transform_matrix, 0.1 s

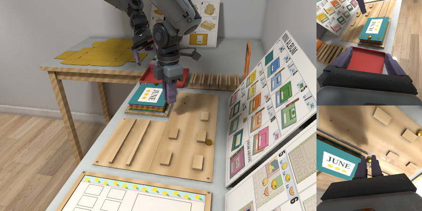R 258 -262 78, 0 0 -100, -2 -100 0, 17. L 324 57 107, -14 -82 -55, -82 41 -40, 94. Base. Camera -50 -876 463, 34 79 -52, 90 -43 -5
right matrix: 1.000 -0.016 0.003 0.258 -0.016 -1.000 0.002 -0.262 0.003 -0.003 -1.000 0.078; gripper: 0.017
left matrix: -0.557 -0.819 -0.135 0.324 -0.399 0.407 -0.822 0.057 0.728 -0.404 -0.554 0.107; gripper: 0.094
base: 0.000 0.000 0.000

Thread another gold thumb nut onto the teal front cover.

right matrix: 0.929 0.370 0.002 0.259 0.370 -0.929 0.003 -0.228 0.003 -0.003 -1.000 0.083; gripper: 0.010
left matrix: -0.557 -0.820 -0.135 0.325 -0.400 0.407 -0.821 0.057 0.728 -0.403 -0.554 0.107
